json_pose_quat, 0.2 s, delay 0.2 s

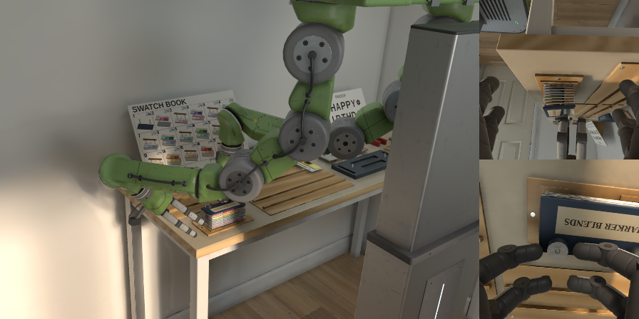R 453 137 50, 7 1 -100, -17 99 0, 28, tips 19 -23 131, 18 21 131, -18 16 130, -18 -15 130. L 409 311 59, 2 -71 -70, 100 3 0, 126, tips 18 72 147, 18 -72 147, -18 -71 147, -18 71 147. Base. Camera -591 863 711, 74 -55 -39, -58 -82 4
{"right": {"position": [0.453, 0.137, 0.050], "rotation": [0.034, -0.084, 0.996, 0.001], "gripper": 0.028, "thumb": [0.019, -0.023, 0.131], "index": [0.018, 0.021, 0.131], "middle": [-0.018, 0.016, 0.130], "ring": [-0.018, -0.015, 0.130]}, "left": {"position": [0.409, 0.311, 0.059], "rotation": [0.276, 0.641, 0.663, -0.269], "gripper": 0.126, "thumb": [0.018, 0.072, 0.147], "index": [0.018, -0.072, 0.147], "middle": [-0.018, -0.071, 0.147], "ring": [-0.018, 0.071, 0.147]}, "base": [0.000, 0.000, 0.000]}

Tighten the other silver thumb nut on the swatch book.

{"right": {"rotation": [0.035, -0.085, 0.996, 0.000], "gripper": 0.019, "thumb": [0.019, -0.016, 0.131], "index": [0.018, 0.017, 0.131], "middle": [-0.018, 0.016, 0.131], "ring": [-0.018, -0.017, 0.130]}}
